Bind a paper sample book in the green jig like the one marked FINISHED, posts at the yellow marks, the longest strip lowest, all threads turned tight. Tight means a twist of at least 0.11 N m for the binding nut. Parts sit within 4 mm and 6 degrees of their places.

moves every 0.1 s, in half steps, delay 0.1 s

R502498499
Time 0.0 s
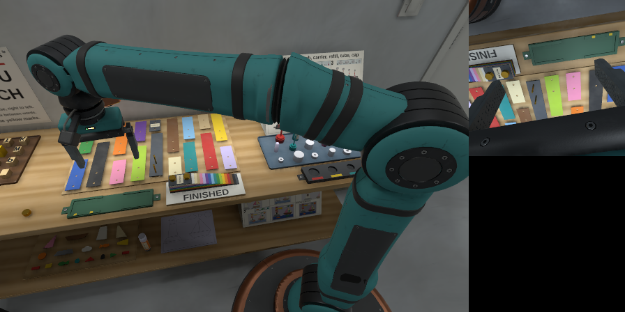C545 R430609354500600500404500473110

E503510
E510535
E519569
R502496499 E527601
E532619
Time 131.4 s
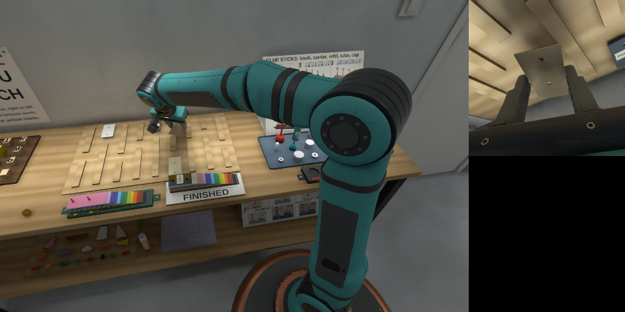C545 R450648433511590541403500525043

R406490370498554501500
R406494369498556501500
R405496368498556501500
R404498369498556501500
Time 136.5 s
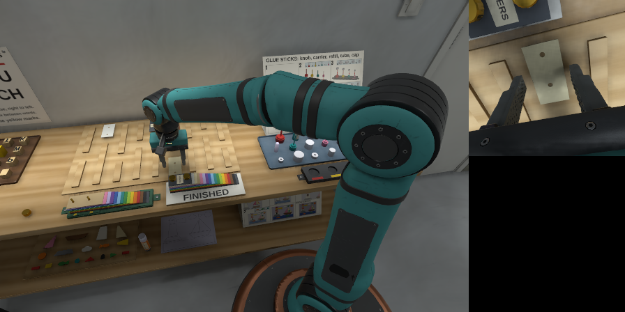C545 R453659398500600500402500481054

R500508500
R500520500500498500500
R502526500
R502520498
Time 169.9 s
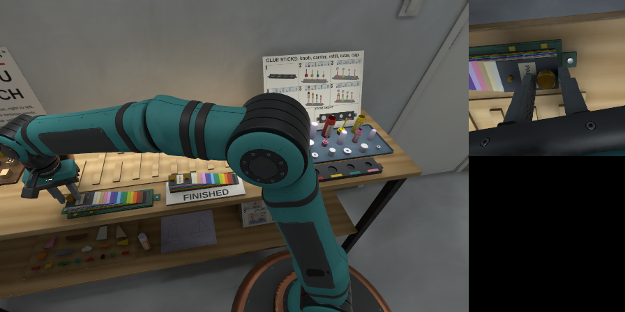C545 R386653357500600500410500457029

R503496499500364500500
R503496500500364500500
R502496499500366500500
R502498499500366500500
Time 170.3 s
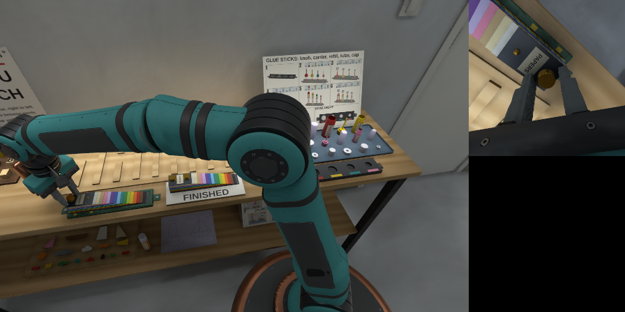C545 R387653357500600500468501405029

R502498500500364500500
R502498500500364500500
R502496498498364500500
R503496499498364499500
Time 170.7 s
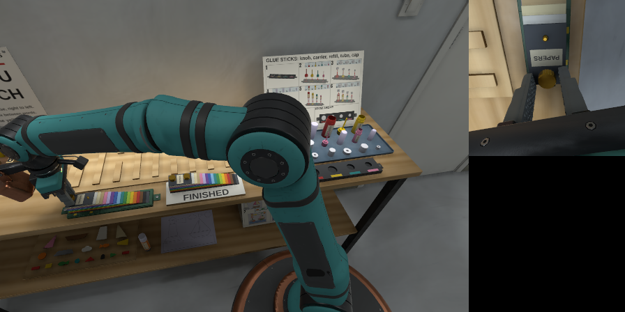C545 R386653357500600501546501411029

R503496499500364500500
R501498499500364500500
R502496499500364500500
R502496499500364500500
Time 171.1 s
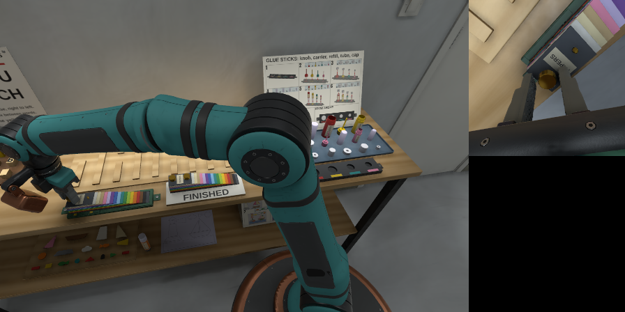C545 R387653357500600500596500472029

R502496500500364500500
R502498498500366500500
R502498498500366498500
R503498499501368498500
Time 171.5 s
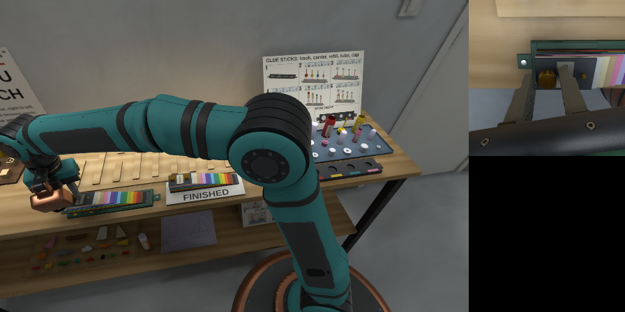C545 R387653357500600500587500550029

R501496498500400500500
R501496499500444500487
hold
hold
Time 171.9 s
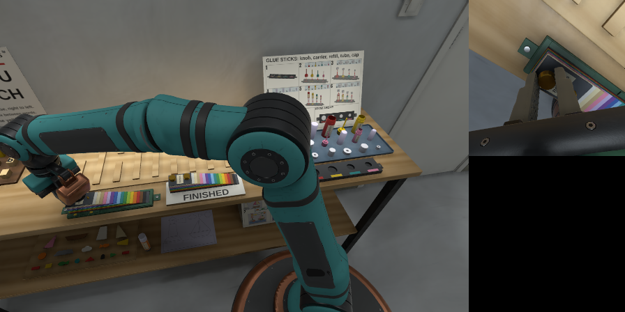C545 R387653357500600500549500587020

hold
R502496499500502500494
R502498499500536500500
R502498499500580500500
R502500499500616500500
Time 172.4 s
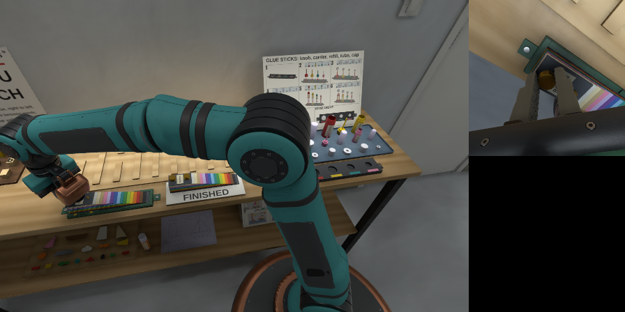C545 R387653357500600500557500582020

R502500499500632500500
R501500498502634501500
R501500498502636501500
R501500498499636502500
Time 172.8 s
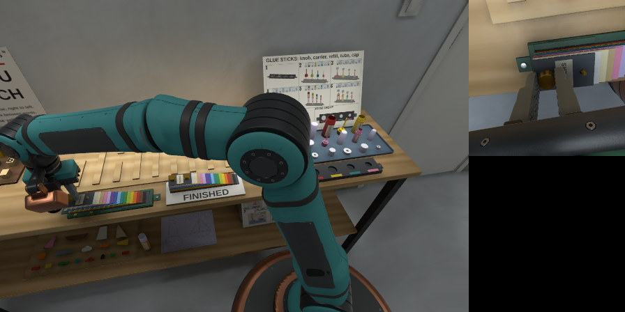C545 R387653357500600500598500520020

R500500498500636502500
R502500498500636502500
R501500497501636502500
R501500497501636502500
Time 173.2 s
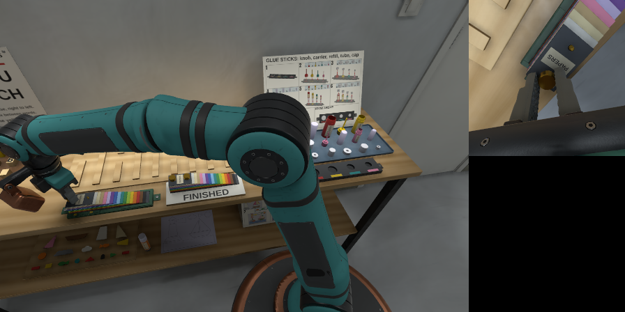C545 R387653357501600500582500443020

R499500498501636502500
R498500499502636501500
R500500500501636503500
R501500498501636502500
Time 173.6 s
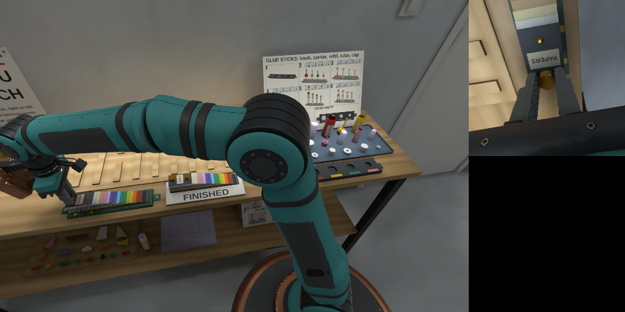C545 R387653357501600500516500401020

R502500500500636502500
R500500500500636500500
R500500500500636500500
R500498500503636501500
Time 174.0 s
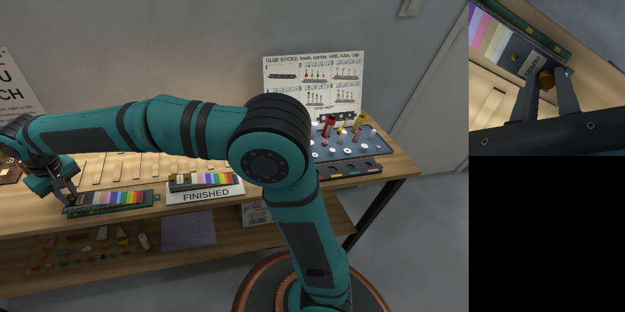C545 R387653357500600499440500420020

R500500500503636500500
R500500500502636501500
R500500500500636500500
R500498500500636500500
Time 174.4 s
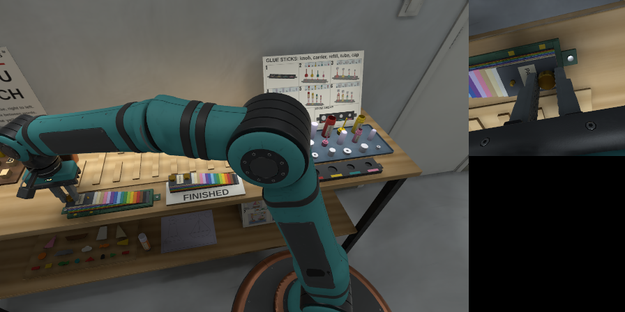C545 R387653357500600500401500488020

R500498500500636500500
R502500500502636502500
R502500499503634501500
R502500499501634502500
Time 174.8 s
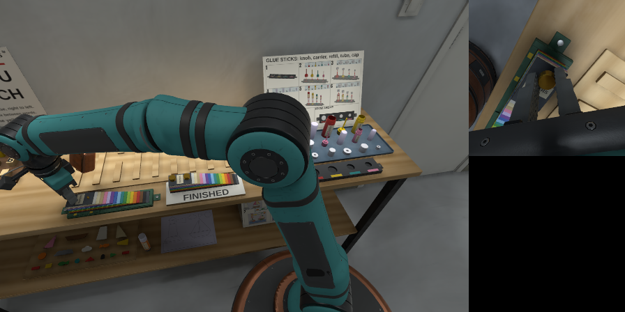C545 R387653357500600500423500564020

R501498499500636500500
R503498499500624500500
R503498499500582500500
R502498498500540500510
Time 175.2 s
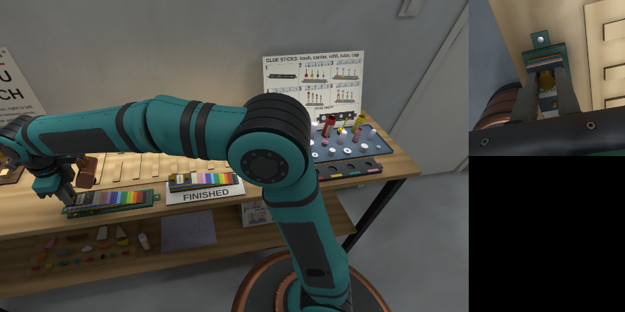C545 R387654357500600501489499599020

R502498498498510500509
hold
hold
hold
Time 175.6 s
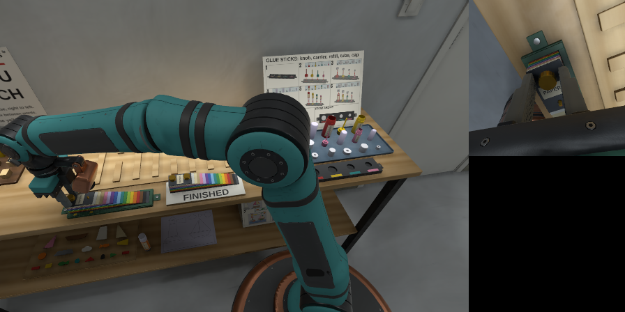C545 R387654357500600500498500600029

hold
R502496500500456500500
R502496500500412500500
R502496498500376500500
R502496498500366500500
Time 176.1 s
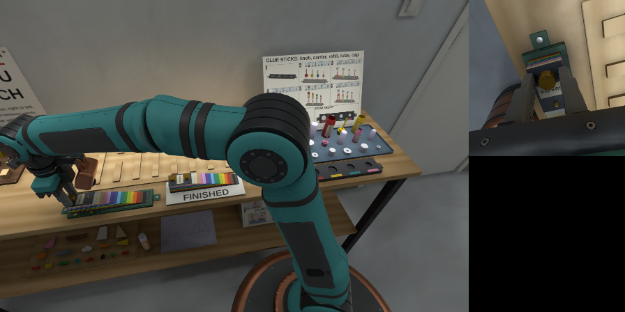C545 R387654357500600500478500597029

R503496499502364501500
R503496500502364501500
R501496499501364501500
R502496499500364500500
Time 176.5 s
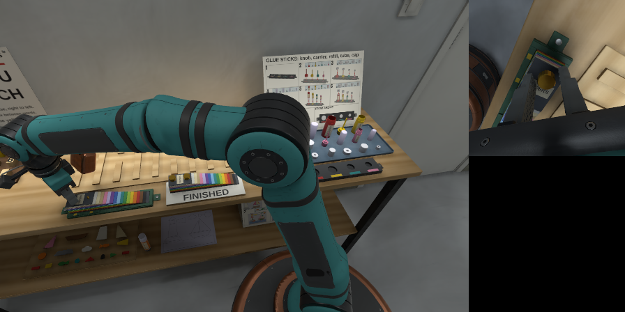C545 R387653357500600500415500552029

R501496497500364500500
R502498498500364500500
R502498498500364500500
R502496499500364500500
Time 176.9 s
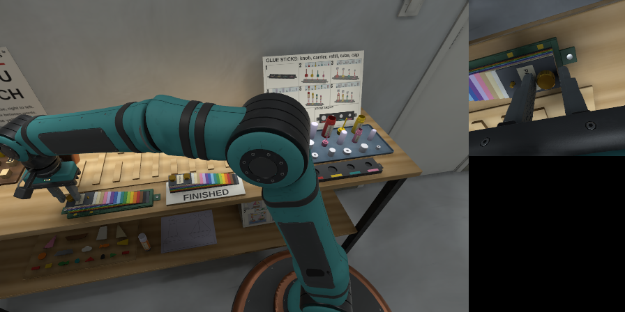C545 R386653357500600500403500474029

R503496499500364500500
R503496500499364502500
R503498500498364501500
R503498501500364500500
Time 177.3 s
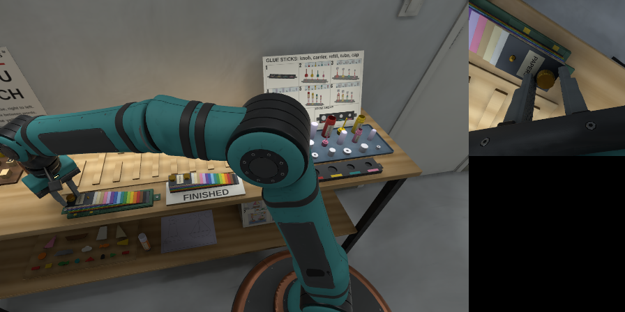C545 R386653357500600500452500412029

R502496499500364500500
R502496498500364500500
R502496498500366500500
R503496499500366500500
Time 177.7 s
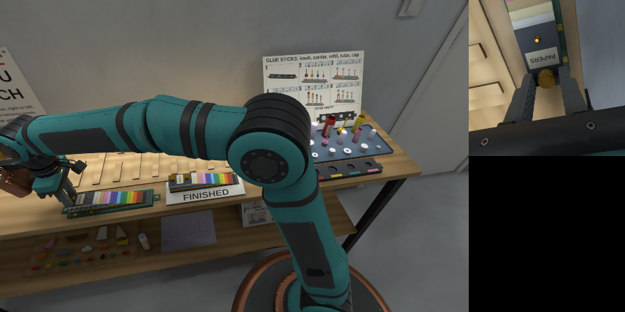C545 R386653357500600500530500405029

R503496499500364500500
R501496498500364500500
R502498499500364500500
R502498499499364498500
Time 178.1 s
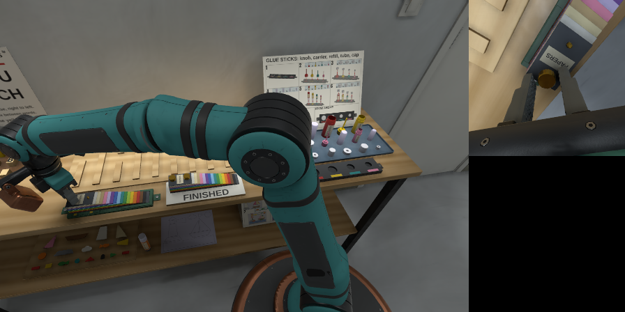C545 R387653357500600500589501455029

R502498499499364498500
R502496500500364500500
R502496498500364500500
R503496499500364500500
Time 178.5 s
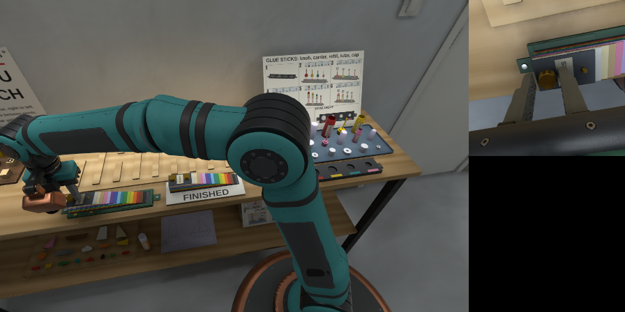C545 R386654357500600500594500533029

R501496498500386500500
R501498499500428500500
R502498499500468500487
hold
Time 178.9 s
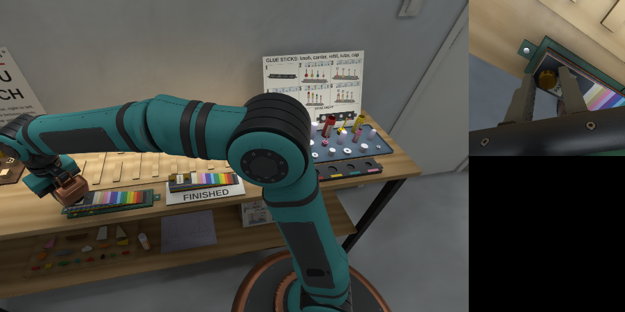C545 R386653357500600500552500586029

hold
hold
R502498499500520500494
R502498499500562500500
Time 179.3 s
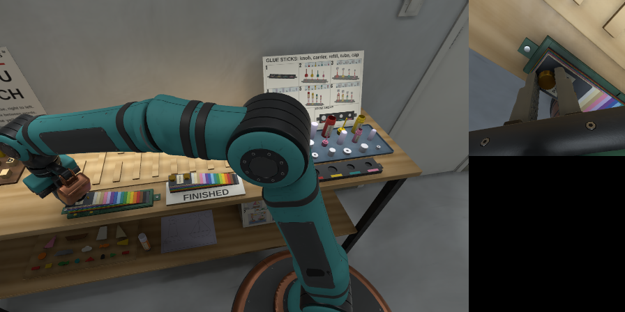C545 R387653357500600500548500587020

R502498499502604499500
R502500499502628499500
R501500499501634501500
R501498498501636503500
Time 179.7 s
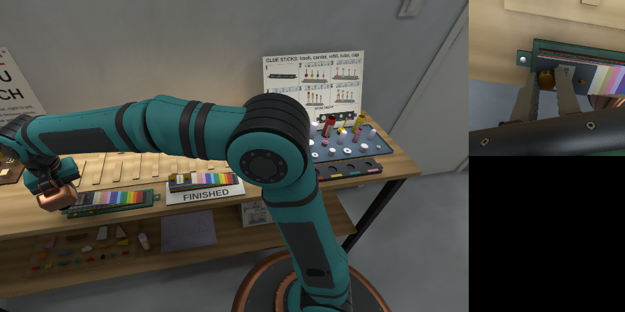C545 R387654357501600500589499546020

R501498498501636503500
R500498498500636502500
R500498498500636502500
R502498498500636502500
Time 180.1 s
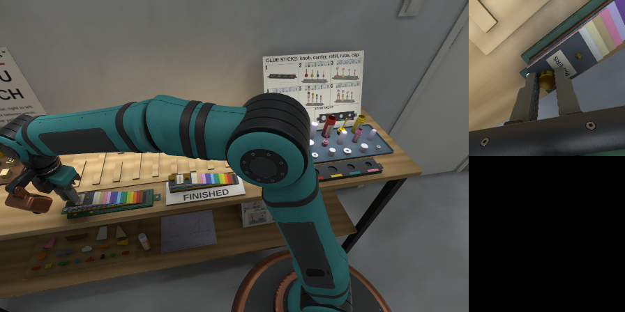C545 R387654357501600500595499468020

R501498497501636502500
R500500497501636502500
R501500499500636503500
R501500498501636503500
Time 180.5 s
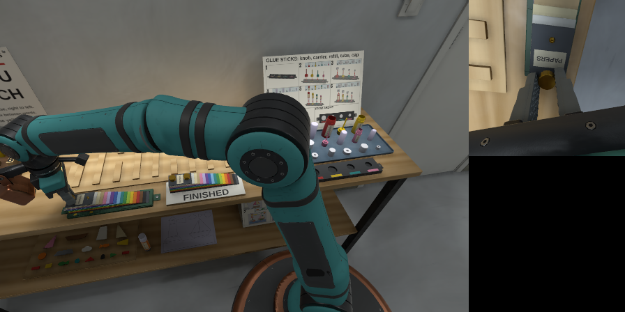C545 R387654357501600500543500410020

R500500500501636503500
R500498500502636500500
R500498500500636500500
R499498498501636502500
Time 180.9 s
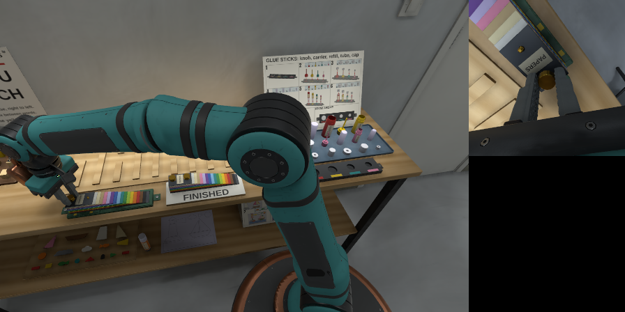C545 R387654357500600500464500407020

R500498500501636502500
R500498500501636502500
R500498500502636501500
R500498500502636501500
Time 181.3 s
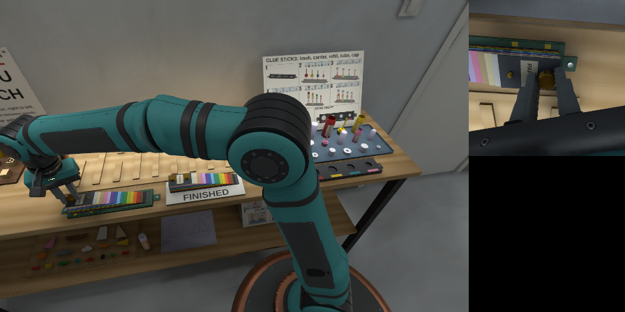C545 R387654357500600500408500461020

R500498500502636501500
R500498500500636500500
R502498500500636500500
R502498499500636500500
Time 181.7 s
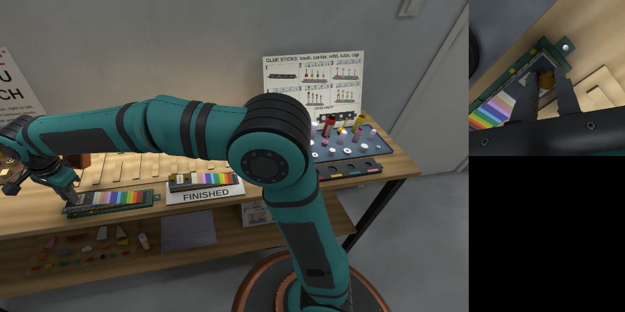C545 R387654357500600500408500540020

R502498499500636500500
R502498499500634500500
R501498498500632500500
R503498499500600500500
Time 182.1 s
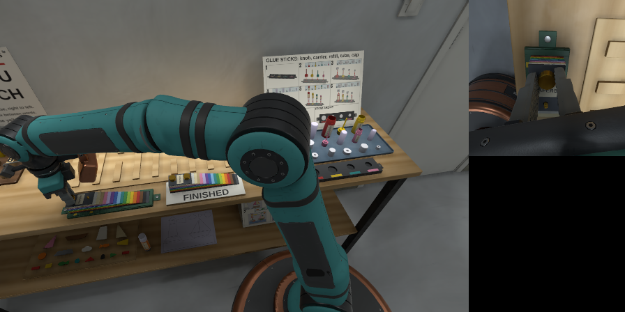C545 R387654357500600500464500593020

R502498499500556500510
R502498498500520500509
hold
hold
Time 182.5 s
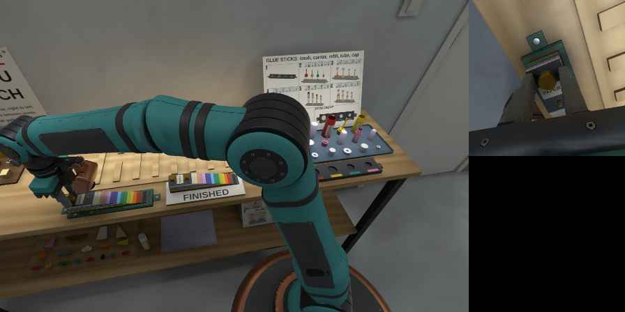C545 R387654357500600500499500600029

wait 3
R502496500500454502500
R502496500500410500500
R502496498500374500500
R502496499500366500500
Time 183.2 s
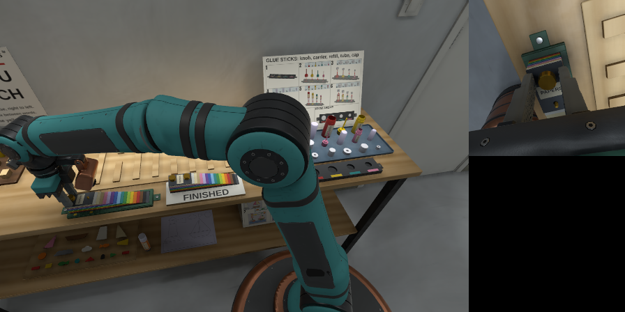C545 R387654357500600500478500597029

R503496499500364500500
R503496500500364500500
R501496499500364500500
R502496499500364500500
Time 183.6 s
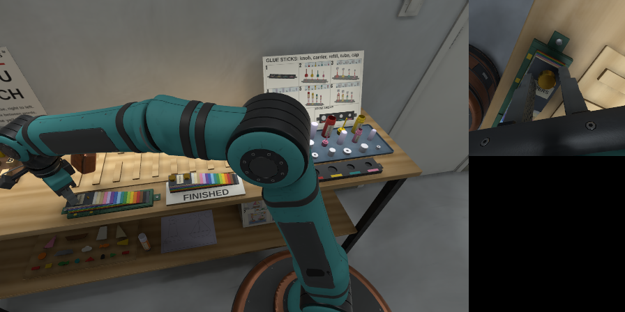C545 R387654357500600500415500552029

R502496499500364500500
R502496498500364500500
R502498498500364502500
R502498499499366502500
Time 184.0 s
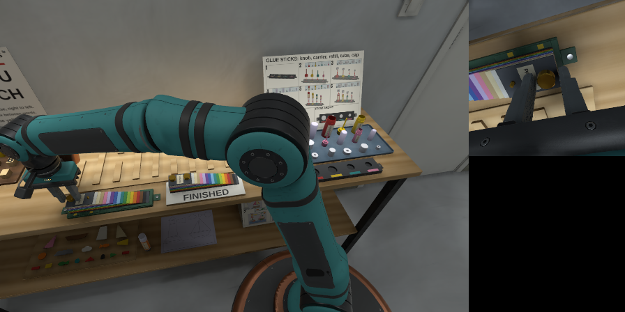C545 R386654357501600500403501474029

R503498499499366502500
R503496500500364500500
R502496499500364500500
R502496499500364500500
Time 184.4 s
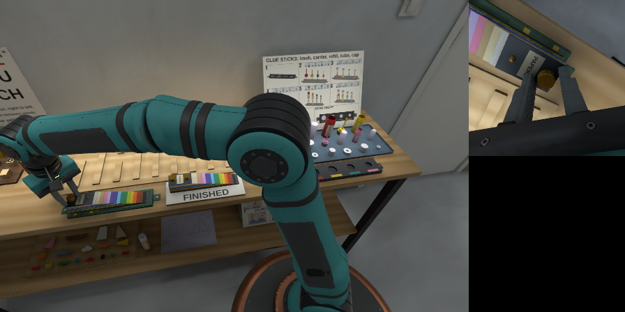C545 R386654357500600500451500413029

R502496499500364500500
R502498500500364500500
R502498498500364500500
R503498499500364500500
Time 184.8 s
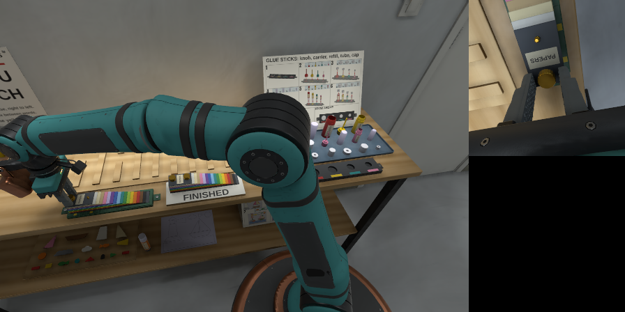C545 R386654357500600500530500404029

R503496499500364500500
R503496500500364500500
R502496499500366500500
R502496499499366498500
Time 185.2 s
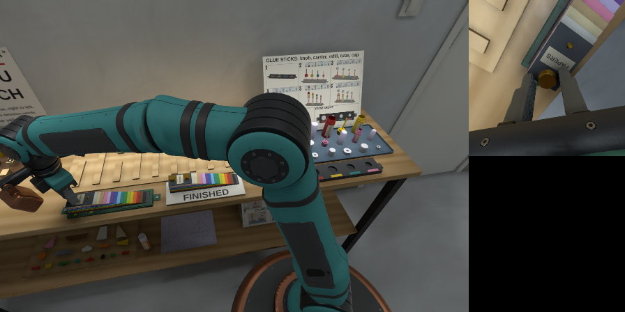C545 R387654357500600501589500455029

R501496498499364498500
R502496498500364498500
R502498498500364500500
R503498499500364500500
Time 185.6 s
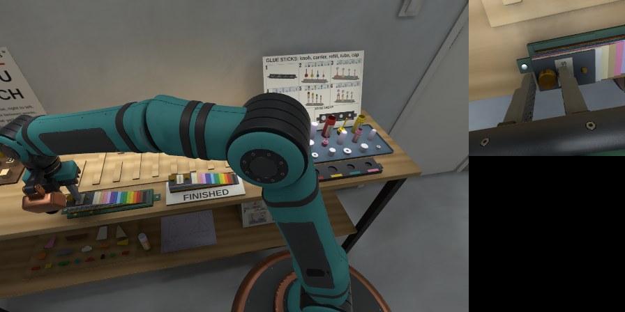C545 R386654357500600500594500533029

R503498499500384500500
R503496500500426500500
R502496499500468500487
hold
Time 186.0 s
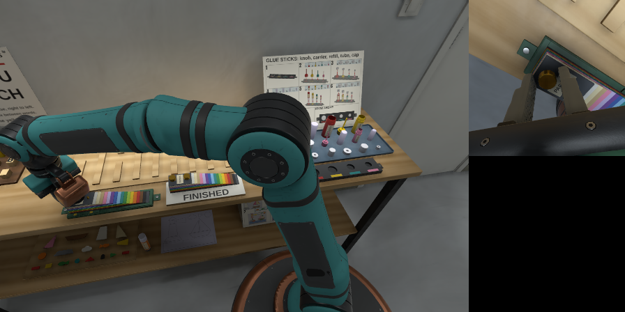C545 R387654357500600500551500586029

hold
hold
R502498499500520500494
R502498499500562500500
R502498499500604500500
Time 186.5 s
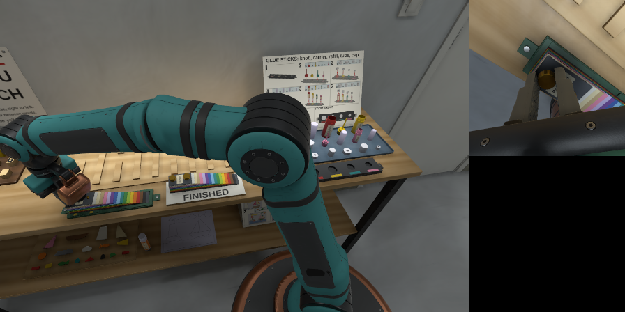C545 R387654357500600500550500587020

R502498499500628500500
R501498499500634500500
R501498498500636500500
R501498498502636501500
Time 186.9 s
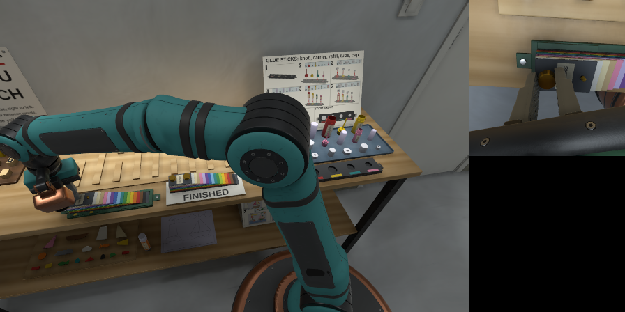C545 R387654357500600500593500537020

R500498498502636502500
R502500498500636502500
R502500498500636502500
R501498497501636502500
